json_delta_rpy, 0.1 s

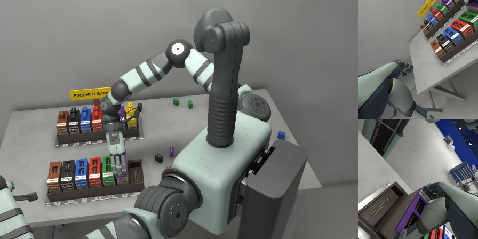R 420 10 957, -1 -3 -100, -70 71 -2, 81, tips 12 -16 101, 18 93 101, 3 92 104, -10 93 101. L 454 380 1073, 0 0 -100, -87 50 -1, 81, tips 13 27 93, 18 -105 93, 4 -106 95, -11 -106 91. Base. Camera -253 590 1873, 45 -62 -64, -81 -59 0

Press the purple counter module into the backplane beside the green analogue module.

{"right": {"position": {"x": 0.3, "y": -0.5, "z": -6.3}}}
